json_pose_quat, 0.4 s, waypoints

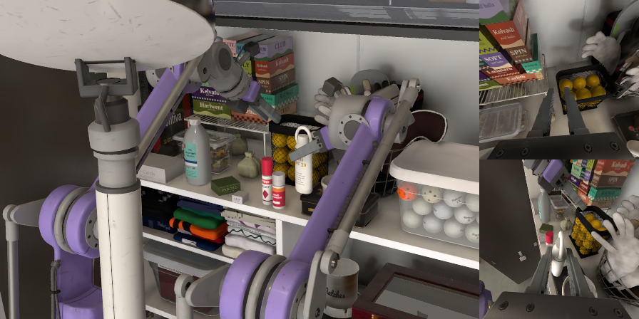R 460 41 1366, 29 80 -53, 94 -34 0, 26. L 575 186 1388, 76 -6 -65, -9 -100 0, 20. Camera -497 -502 1779, 76 55 -36, 57 -82 -4
{"right": {"position": [0.460, 0.041, 1.366], "rotation": [0.279, -0.715, -0.503, -0.397], "gripper": 0.026}, "left": {"position": [0.575, 0.186, 1.388], "rotation": [0.017, 0.907, -0.040, 0.418], "gripper": 0.020}}

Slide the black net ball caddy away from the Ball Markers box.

{"right": {"position": [0.460, 0.040, 1.366], "rotation": [0.279, -0.716, -0.503, -0.397], "gripper": 0.024}, "left": {"position": [0.592, 0.186, 1.371], "rotation": [0.015, 0.916, -0.038, 0.400]}}
